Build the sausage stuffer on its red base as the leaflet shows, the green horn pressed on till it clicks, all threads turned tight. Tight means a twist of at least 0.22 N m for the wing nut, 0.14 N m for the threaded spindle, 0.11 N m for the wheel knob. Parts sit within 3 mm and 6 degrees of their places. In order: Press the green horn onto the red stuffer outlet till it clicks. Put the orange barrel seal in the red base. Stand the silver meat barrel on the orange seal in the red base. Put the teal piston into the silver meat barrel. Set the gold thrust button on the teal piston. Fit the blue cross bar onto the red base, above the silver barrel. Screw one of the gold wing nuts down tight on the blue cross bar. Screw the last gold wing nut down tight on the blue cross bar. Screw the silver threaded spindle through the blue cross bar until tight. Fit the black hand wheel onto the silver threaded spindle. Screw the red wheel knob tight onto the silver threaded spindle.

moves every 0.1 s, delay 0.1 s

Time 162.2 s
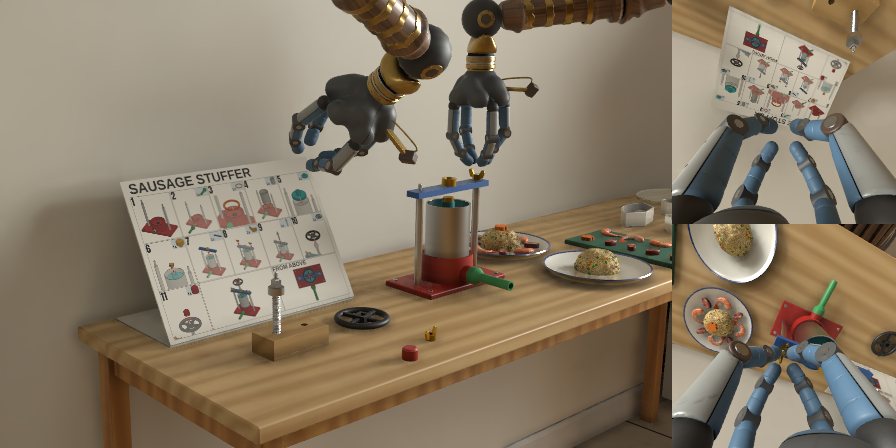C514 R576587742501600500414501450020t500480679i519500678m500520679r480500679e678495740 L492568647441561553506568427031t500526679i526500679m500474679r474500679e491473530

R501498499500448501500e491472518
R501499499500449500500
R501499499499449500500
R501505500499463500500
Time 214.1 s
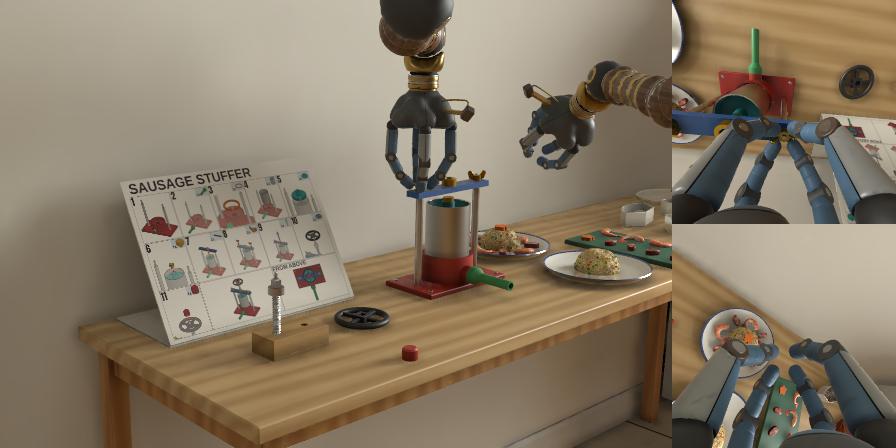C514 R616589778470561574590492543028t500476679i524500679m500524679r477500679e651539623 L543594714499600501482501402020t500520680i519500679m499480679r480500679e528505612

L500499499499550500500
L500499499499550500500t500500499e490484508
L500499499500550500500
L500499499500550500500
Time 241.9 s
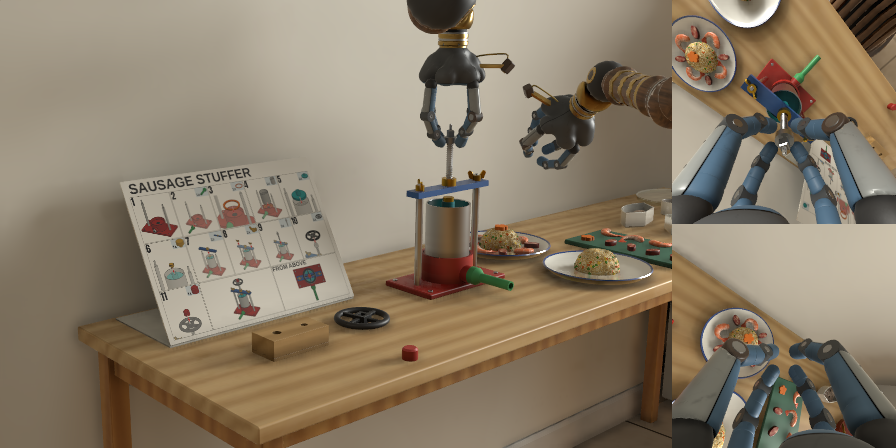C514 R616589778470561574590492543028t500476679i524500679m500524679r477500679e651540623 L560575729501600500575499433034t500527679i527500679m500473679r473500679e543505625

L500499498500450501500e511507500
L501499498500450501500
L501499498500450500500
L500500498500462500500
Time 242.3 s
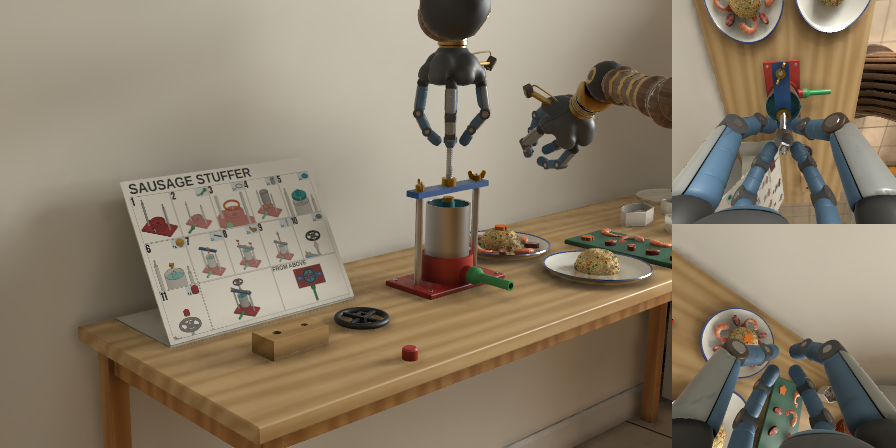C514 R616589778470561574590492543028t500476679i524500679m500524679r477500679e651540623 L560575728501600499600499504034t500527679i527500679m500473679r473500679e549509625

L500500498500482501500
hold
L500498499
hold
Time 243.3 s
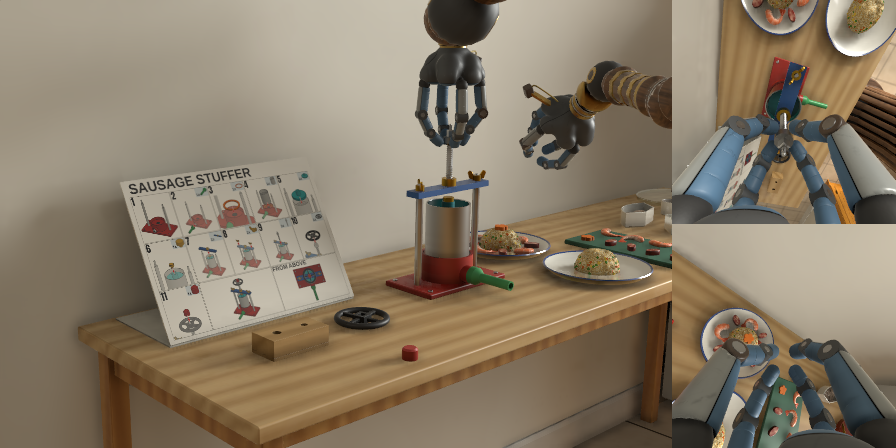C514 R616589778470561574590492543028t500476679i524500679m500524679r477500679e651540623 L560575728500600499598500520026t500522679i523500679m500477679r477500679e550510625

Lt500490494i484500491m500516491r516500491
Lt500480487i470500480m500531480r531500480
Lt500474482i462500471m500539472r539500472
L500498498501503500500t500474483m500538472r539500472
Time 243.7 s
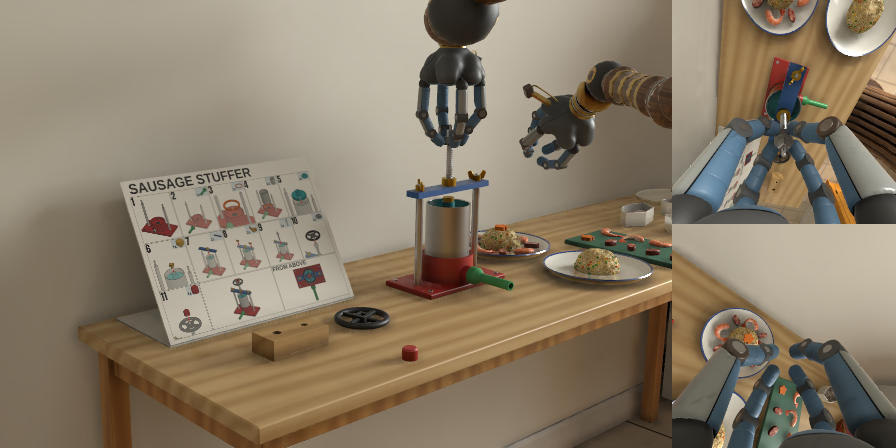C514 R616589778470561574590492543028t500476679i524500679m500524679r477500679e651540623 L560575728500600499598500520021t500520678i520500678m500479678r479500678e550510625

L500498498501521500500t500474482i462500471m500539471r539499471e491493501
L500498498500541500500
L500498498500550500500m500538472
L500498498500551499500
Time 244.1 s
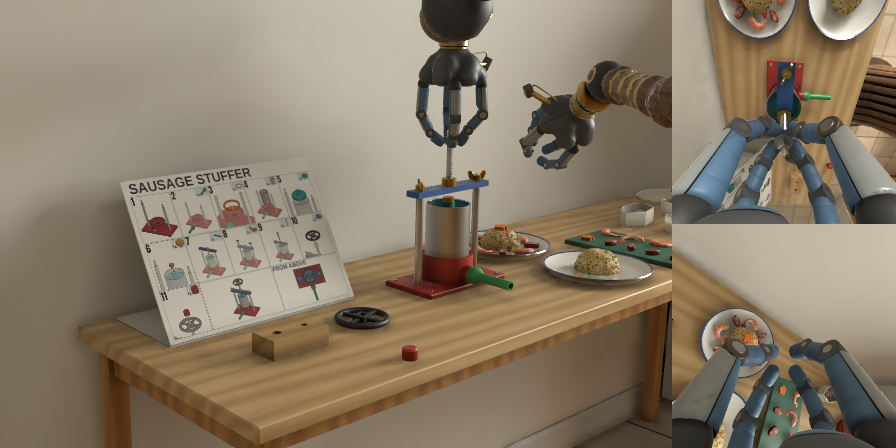C514 R616589778470561574590492543028t500476679i524500679m500524679r477500679e651539623 L560575728500600500598500478021t500519678i520499678m500479678r479501678e546507625

L500498499500551499500e486488504
L500498499500551500500
L500498499501551500500
L500498499500551499500e488486503
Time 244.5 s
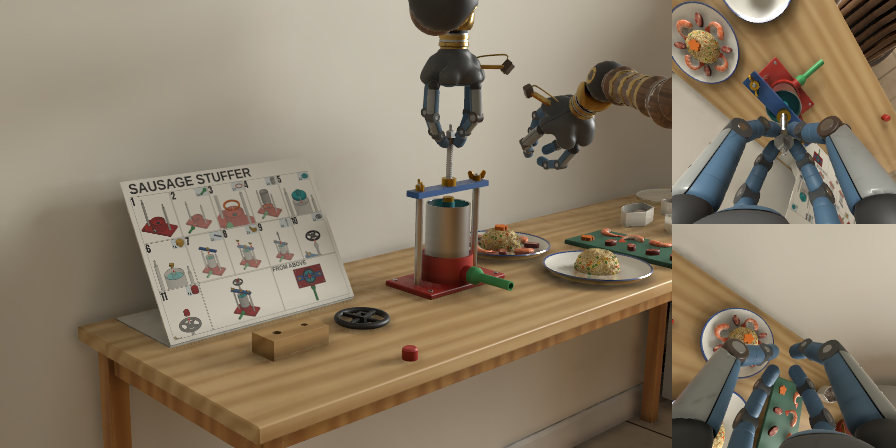C514 R616589778470561574590492543028t500476679i524500679m500524679r477500679e651540623 L560575728499600500554500416021t500519678i520499678m499479678r479501678e541503626

L500498499500551499500
L500498499500551499500
L500498499500550499500i463502472m502538472r539497471
L500498499500549500500e490486505
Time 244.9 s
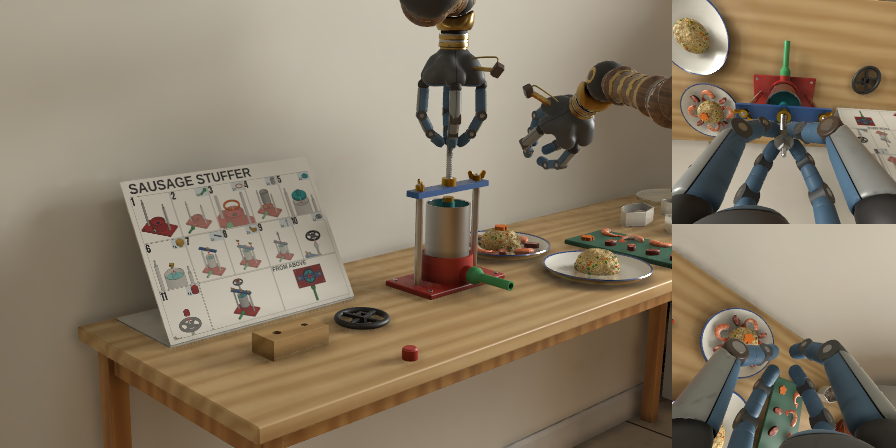C514 R616589778470561574590492543028t500476679i524500679m500524679r477500679e651539623 L560575728500600500479500402021t500520678i520499678m499479678r479501678e536498627

L500498499500549500500
L500498499500549499500
L501498499500549499500e493487505
L501498499500549500500
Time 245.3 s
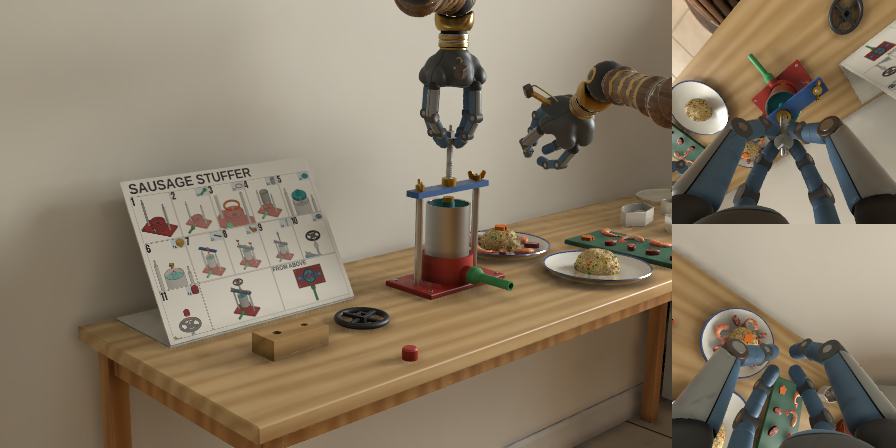C514 R616589778470561574590492543028t500476679i524500679m500524679r477500679e651540623 L559576728500600500418500442021t500520678i520500678m500479678r480501678e532493628

L501498499500548500500
L501498499500548499500e494487505
L501498499500549499500
L501498499500549500500r538496472
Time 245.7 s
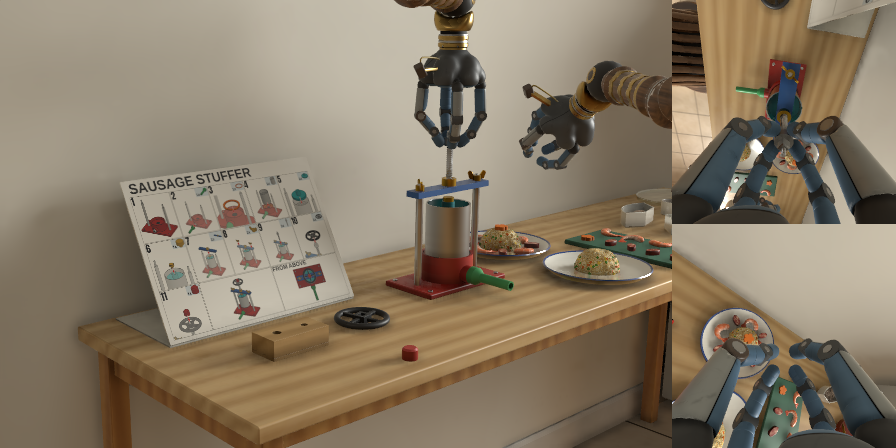C514 R616589778470561574590492543028t500476679i524500679m500524679r477500679e651540623 L559576728500600500401500513021t500519678i520500678m500479678r480501678e529488630

L501498498500549500500
L501498498500549500500e496487505
L501498498500548499500
L501498498500548499500
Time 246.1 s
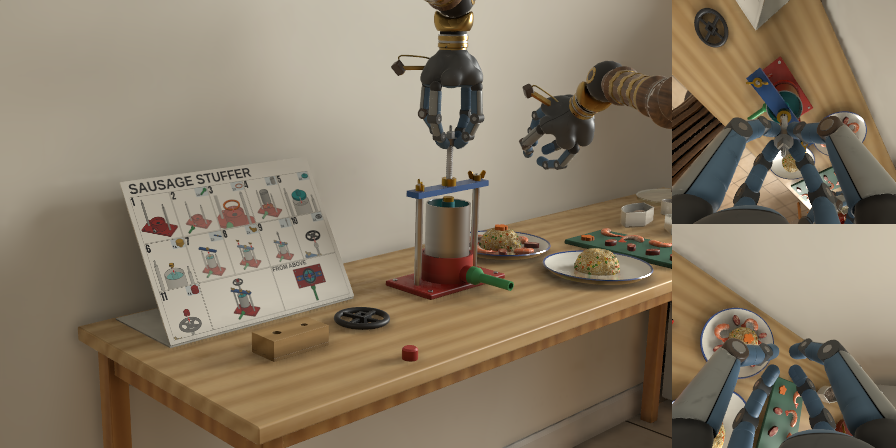C514 R616589778470561574590492543028t500476679i524500679m500524679r477500679e651539623 L559576728500600500436500577021t500519677i520500678m500479678r480500678e527483632

L501498498501549500500e495482507
L502498498501551500500e492463515
L501498498500543500500e494459518
L500498498500523500500
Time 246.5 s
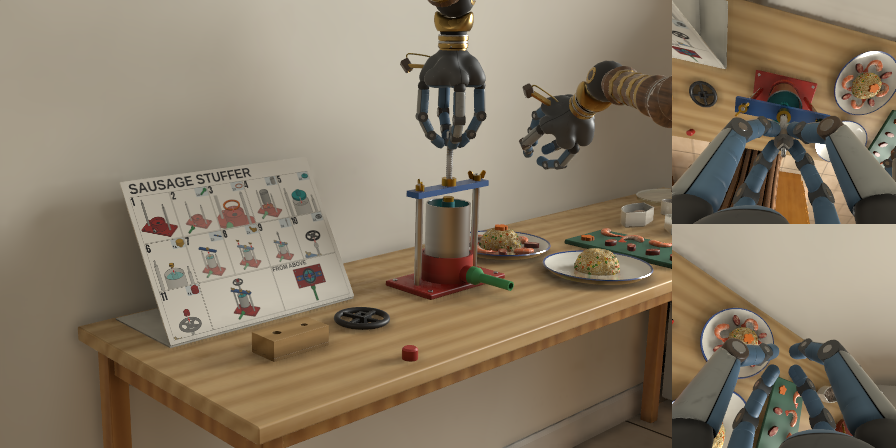C514 R616589778470561574590492543028t500476679i524500679m500524679r477500679e651539623 L560576729500600500505500600021t500519677i520500678m500479678r480500678e524470637

hold
hold
hold
Lt500484491i475501485m500525485r525497485
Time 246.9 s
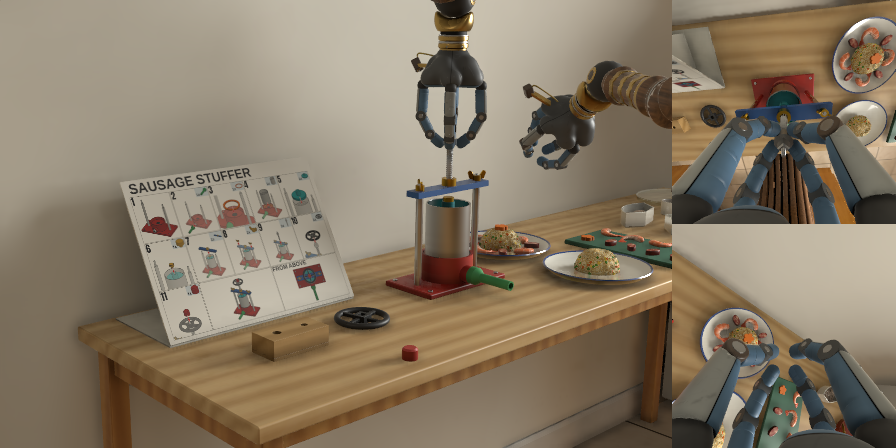C514 R616589778470561574590492543028t500476679i524500679m500524679r477500679e651540623 L560576729500600500517500599021t500519677i520500678m500479678r480500678e524469637

Lt500497499i495500498m500505498r505500498
Lt500501500i501500500m500499500r499500500
Lt500501500i501500500m500499500r499500500
Lt500501499i501500499m500499499r499500499
Lt500502499i502500499m500498499r498500499
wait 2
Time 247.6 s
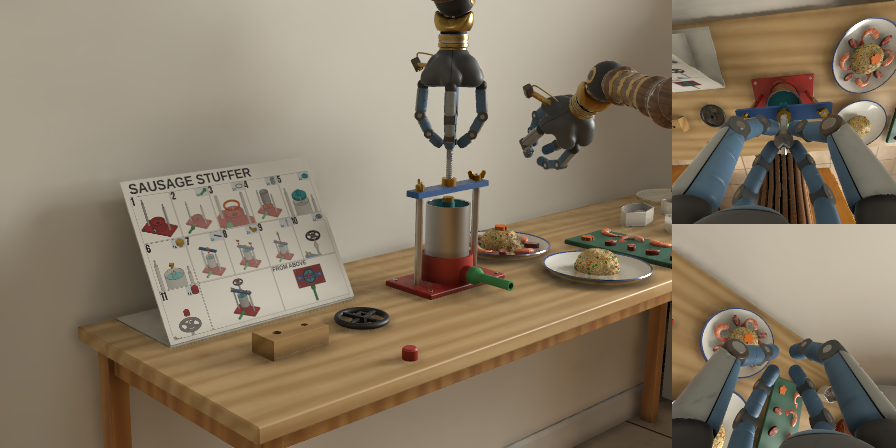C514 R616589778470561574590492543028t500476679i524500679m500524679r477500679e651540623 L560576728500600500517500599028t500524678i524500678m500476678r476501678e524469637

L501498498500492500500t500501500i502500500r498499500e503506500
L501499498500474500500t500502501m500499501r498499501e506525492
L500500498500458500500i502500501m500499501e509539487
L499500498500452500500t500502501m500499501
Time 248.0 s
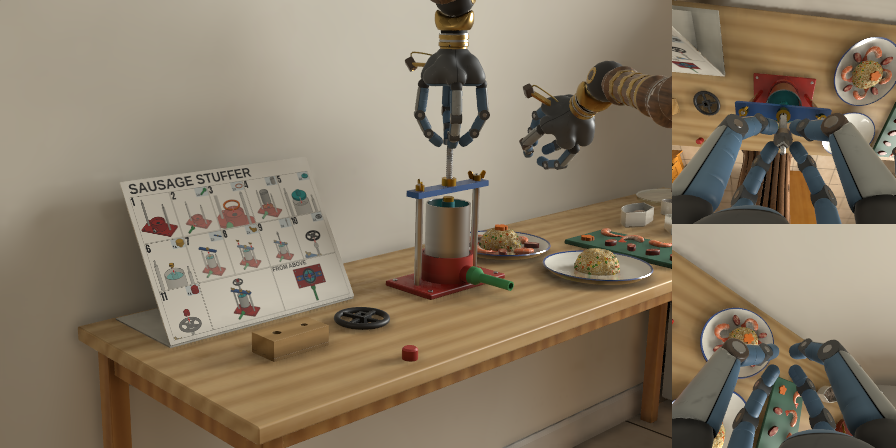C514 R616589778470561574590492543028t500476679i524500679m500524679r477500679e651539623 L560575728501600500481500598031t500525678i526500678m500474678r474500678e525478633

L500499498500451500500
L501499499500451501500m500499500
L501500499500452501500
L501500498500452500500
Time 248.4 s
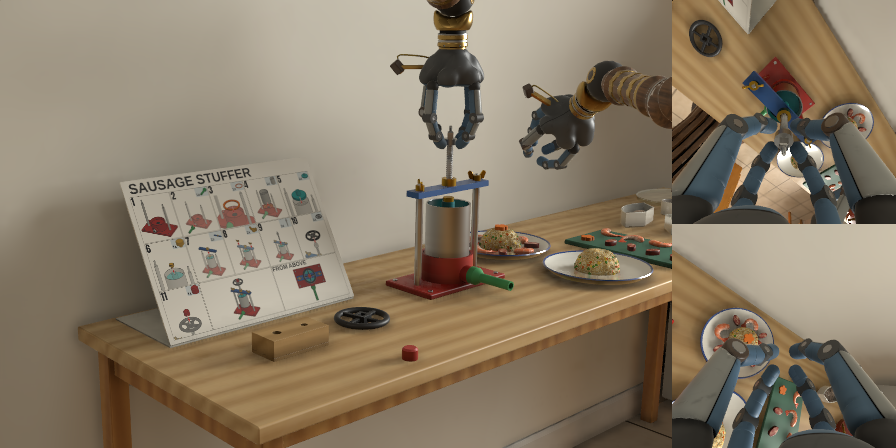C514 R616589778470561574590492543028t500476679i524500679m500524679r477500679e651540623 L560576729500600500420500559033t500526679i527500679m500473679r474500679e528485631

L500499498500451500500
L500499498500452501500
L500499498500452501500e507508499
L501499498500452500500
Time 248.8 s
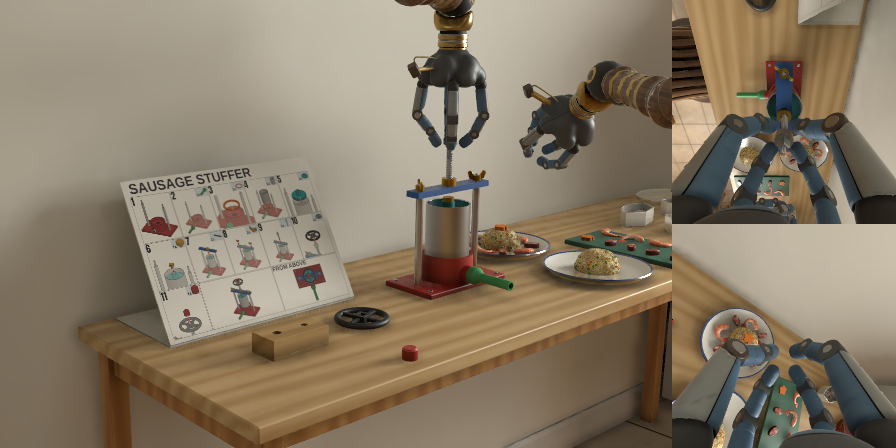C514 R616589778470561574590492543028t500476679i524500679m500524679r477500679e651539623 L559576728500600500401500489033t500526679i527500679m500473679r474500679e530490629

L501499499500452500500
L501500498500451500500
L500499498500451500500e507509499
L499499498500451501500
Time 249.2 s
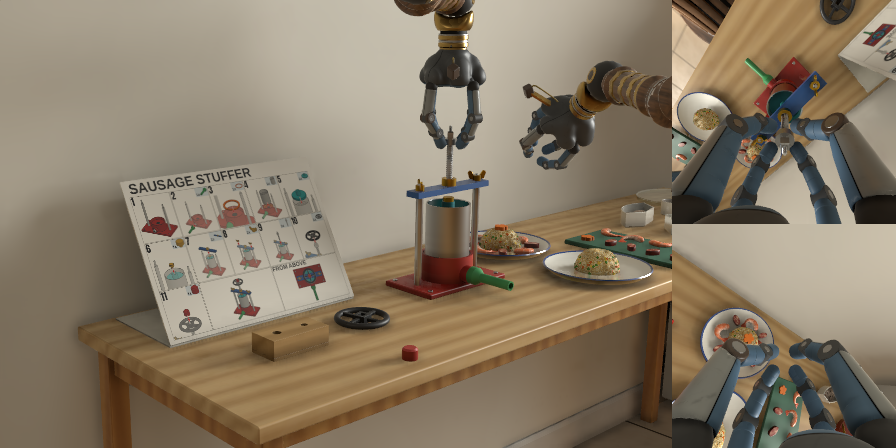C514 R616589778470561574590492543028t500476679i524500679m500524679r477500679e651539623 L560576728501600500434500425033t500526679i527500679m500473679r474500679e533495627

L500499499500450501500
L501500498500450500500
L501499498500450500500e510509499
L500499498500452500500
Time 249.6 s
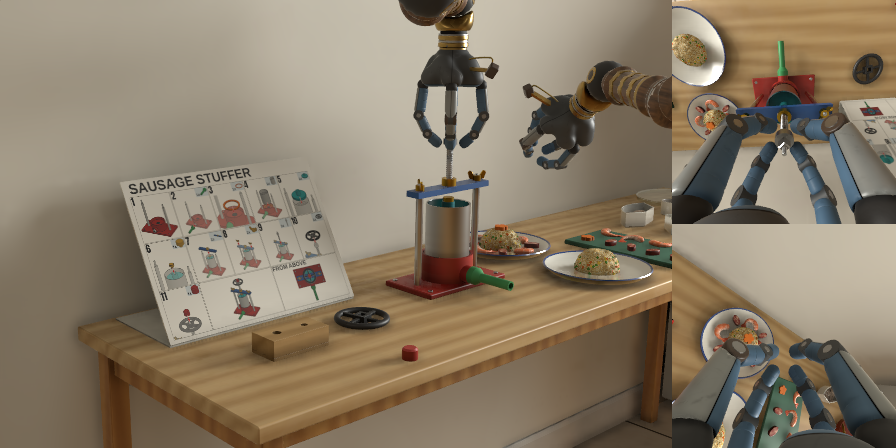C514 R616589778470561574590492543028t500476679i524500679m500524679r477500679e651539623 L560576728500600500505500400033t500526679i527500679m500473679r474500679e538500626

L500499499500456500500e508506500
L500500499500458500500e505503501
L500499498500455501500
L500499498500451501500
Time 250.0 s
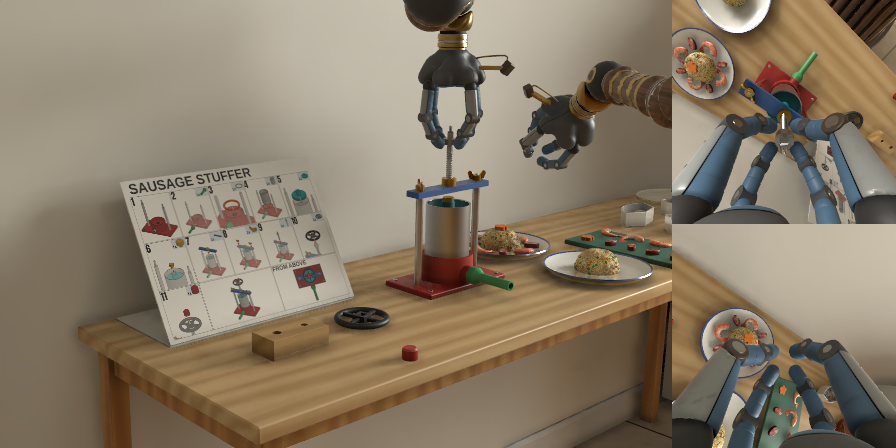C514 R616589778470561574590492543028t500476679i524500679m500524679r477500679e651539623 L559576728500600499567499426033t500526679i527500679m500473679r474500679e541503626

L501499498500449500500e511508500
L501499498500449500500
L500499499500450501500
L500499499500454501500
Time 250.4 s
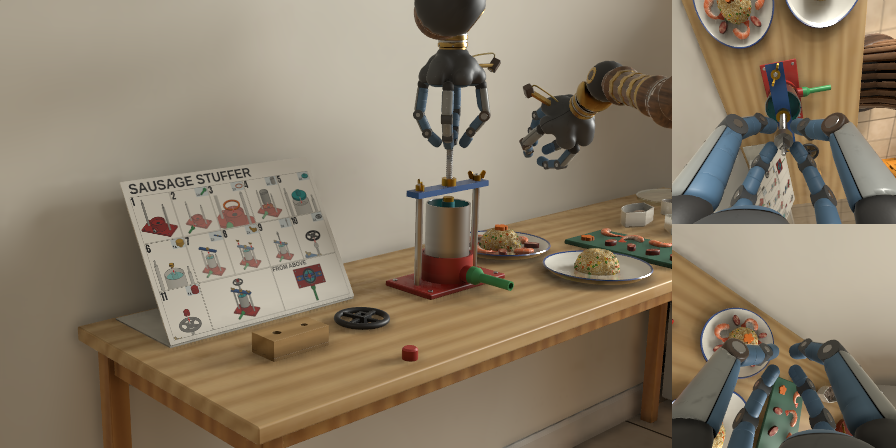C514 R616589778470561574590492543028t500476679i524500679m500524679r477500679e651539623 L560575728501600499600499494033t500526679i527500679m500473679r474500679e546507625

L500499498500473501500
L500499498501492500500e499499500
L500499498501499500500
L500499498
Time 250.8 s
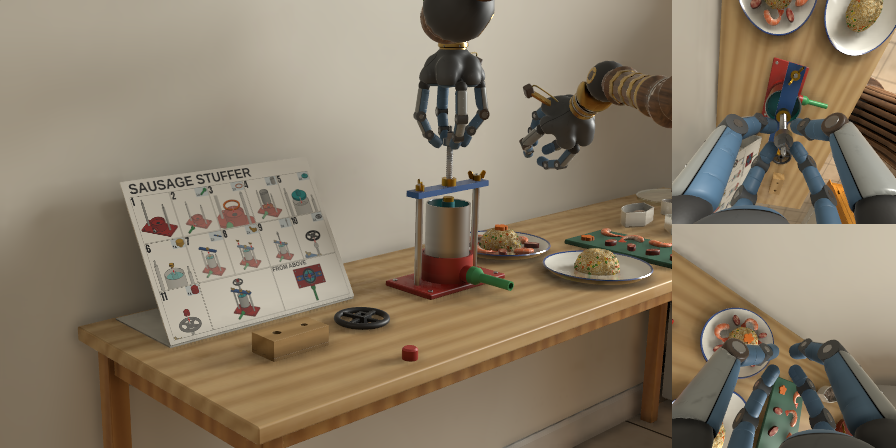C514 R616589778470561574590492543028t500476679i524500679m500524679r477500679e651539623 L560575728500600500598500518033t500526679i527500679m500473679r474500679e548508624

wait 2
Li499500500
Lt500495500i495500500m500505500r505500500
hold
Lt500495500i494500500r505500500
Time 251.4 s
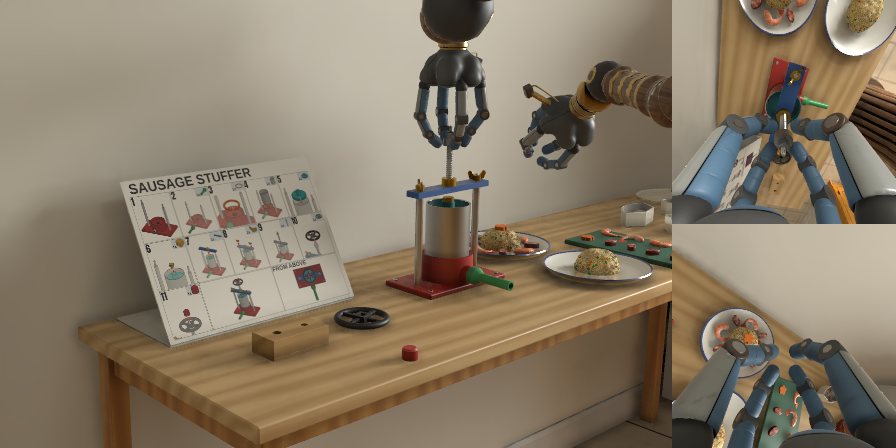C514 R616589778470561574590492543028t500476679i524500679m500524679r477500679e651539623 L560576728500600500598500518029t500524679i524500679m500475679r476500679e548508624

Lt500495500i494500500m500505500r505500500
Lt500494497i490500495m500509495r509500495
Lt500484490i475500484m500525485r525500485
Lt500474482i462500471m500537472r537500472
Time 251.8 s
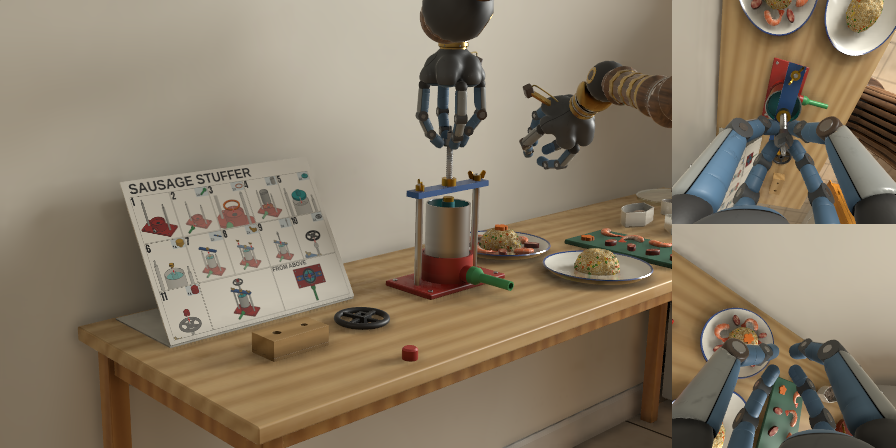C514 R616589778470561574590492543028t500476679i524500679m500524679r477500679e651539623 L560575728500600500598500518023t500521679i521500680m500478679r478500679e548508624

Lt500474482i461500471m500538472r538500472
L500498498500514500500t500474482r538500471
L500498498500535500500i462500471r538500472
L500498498500547500500
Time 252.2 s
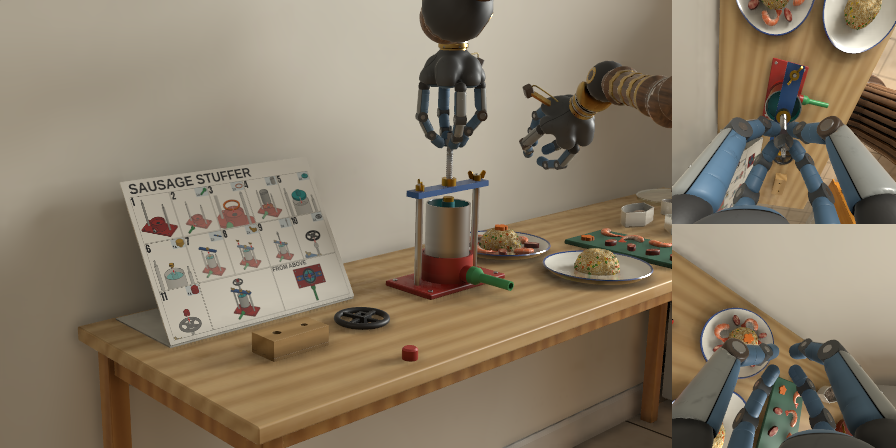C514 R616589778470561574590492543028t500476679i524500679m500524679r477500679e651539623 L560576728500600500600500502021t500519678i520500678m500479678r480500678e546507625

L500498499500551500500m500538472e486488504
L500498499500551500500
L500498499500551499500
L500498499500551499500e488486504
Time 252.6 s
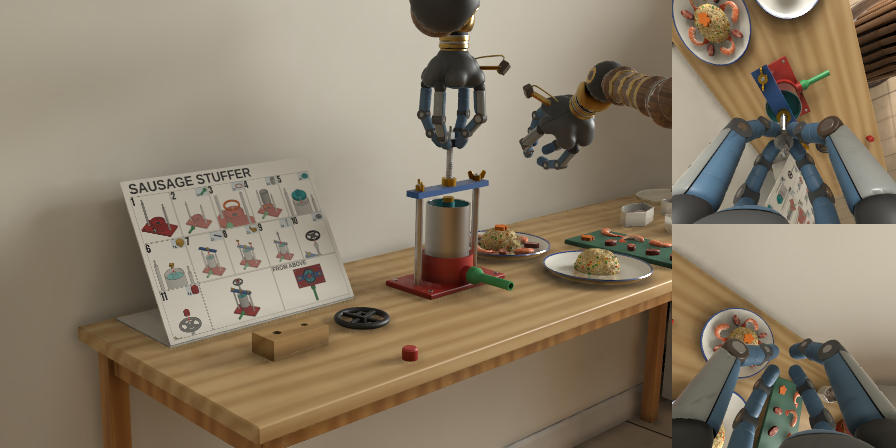C514 R616589778470561574590492543028t500476679i524500679m500524679r477500679e651540623 L560576728500600500573500432021t500519677i520499678m499479678r479501678e541503626

L500498499501551499500
L500498499500551500500r538498472
L500498499500551500500e490486505
L500498499500551499500
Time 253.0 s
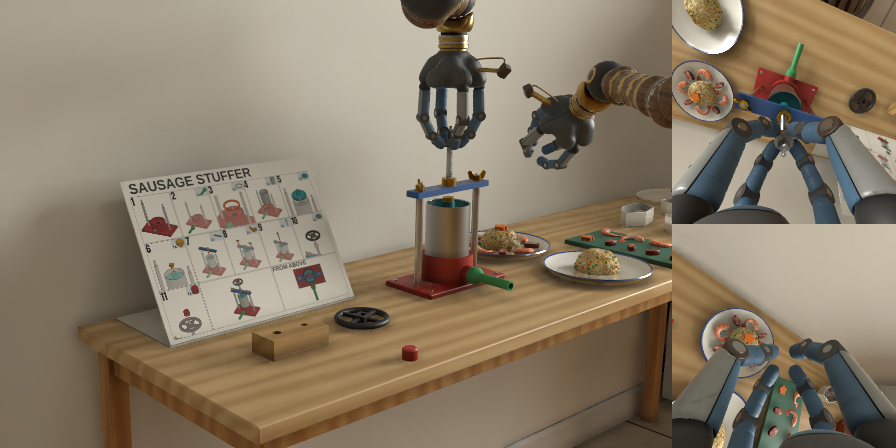C514 R616589778470561574590492543028t500476679i524500679m500524679r477500679e651539623 L560576728500600500504500400021t500520677i520499678m499479678r479501678e536498627

L500498499500550499500
L500498499500549500500e492487505
L500498499501548500500i462502472m502538473r538497472
L501498499500548499500
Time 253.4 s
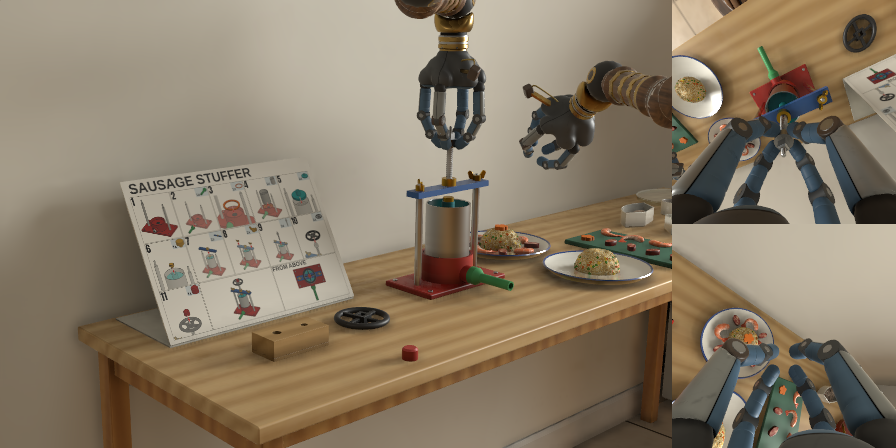C514 R616589778470561574590492543028t500476679i524500679m500524679r477500679e651540623 L559576728500600500434500425021t500519677i520499678m499479678r480501678e532493628

L501498499500549499500e494486506
L501498499500549500500
L501498499500549500500
L501498499500549499500
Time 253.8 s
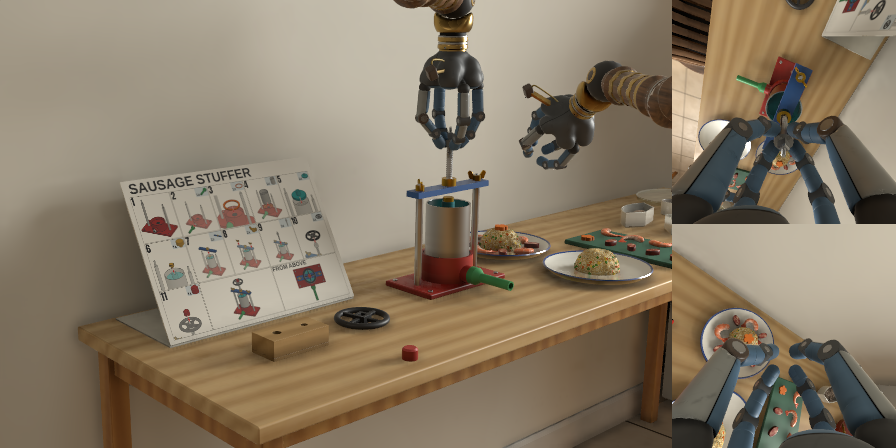C514 R616589778470561574590492543028t500476679i524500679m500524679r477500679e651539623 L559576728500600500401500489021t500519677i520500678m500479678r480500678e530488630

L501498499500548499500e495487505
L501498498501548500500
L501498498501549500500
L501498498500549500500
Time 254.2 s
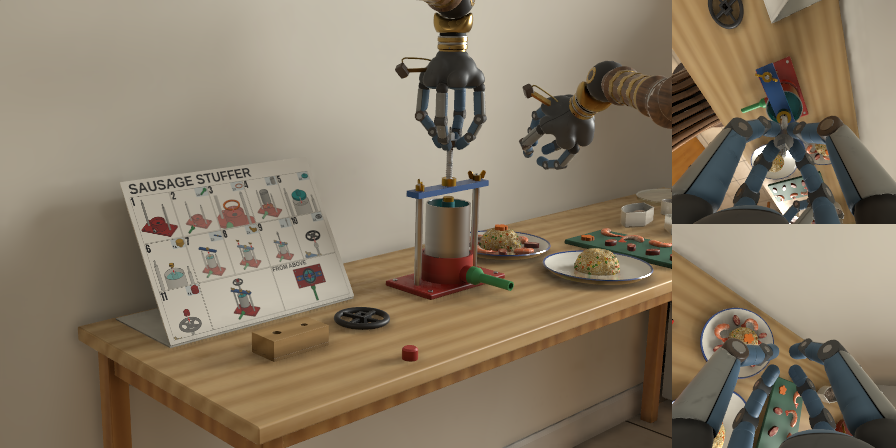C514 R616589778470561574590492543028t500476679i524500679m500524679r477500679e651539623 L559577728500600500419500559021t500519677i520500678m500479678r480500678e527484631

L501498498500549500500e498488507
L501498498500549500500e496481509
L502498498500550500500e494466515
L501498498500548500500e495455519
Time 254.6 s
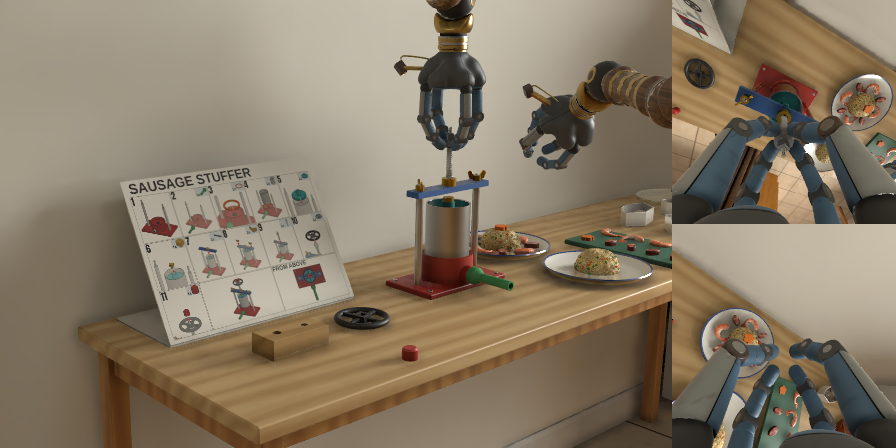C514 R616589778470561574590492543028t500476679i524500679m500524679r477500679e651540623 L560577729500600500482500598021t500519677i520500678m500479678r480500678e525474635

L501498498500531499500e499468514
L500498498500511499500
hold
Lt500475483i462502471r538496471
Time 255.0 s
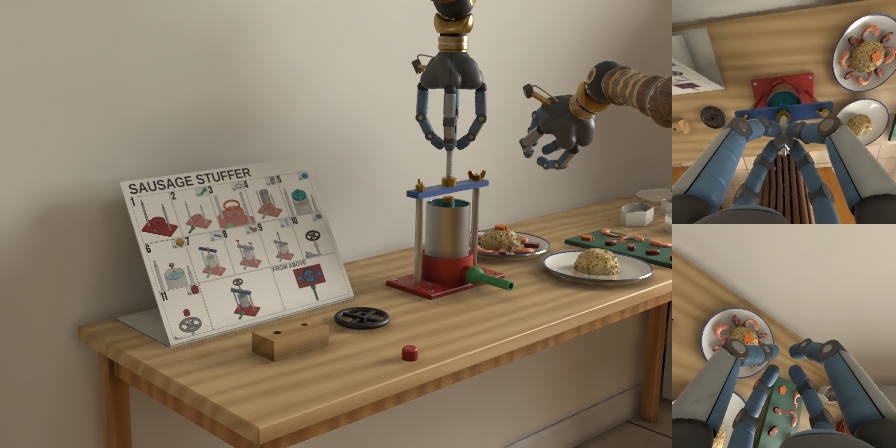C514 R616589778470561574590492543028t500476679i524500679m500524679r477500679e651539623 L560577729500600500519500598021t500519677i520500678m500479678r480500678e524466638

Lt500479487i468502478m501531479r532497478
Lt500492495i487501493m501513493r513499493
Lt500501500i501500500m500500501r500501500
Lt500501500m500499500r499500500
Lt500501500i501500500m500498500r499500500
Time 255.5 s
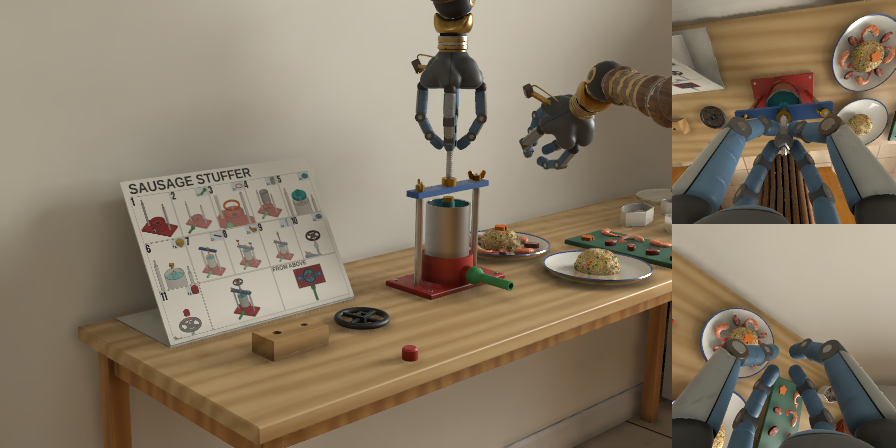C514 R616589778470561574590492543028t500476679i524500679m500524679r477500679e651539623 L560576728501600500519500598025t500522678i523500679m500477679r477501679e524466638

Lt500501499i501500499m500498499r498499499
Lt500502499i501500499m500498499
Li501500499r498499499
L500498498500498500500t500501500r499500500
L501498498500481500500e503521494
L501499499500461500500i502500501m500500501r499500501e507544484
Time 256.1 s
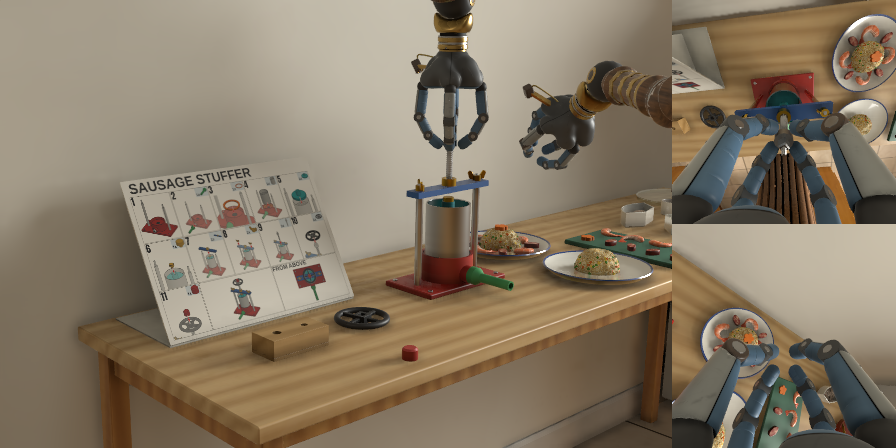C514 R616589778470561574590492543028t500476679i524500679m500524679r477500679e651539623 L560576729500600500514500599029t500524677i524500678m500475678r476500678e524469637

L500501497500451501500t500501501m500499501e510544484
L499500497500449501500
L500499498500450501500i501500500r499500500
L500500499500452501500t500501500
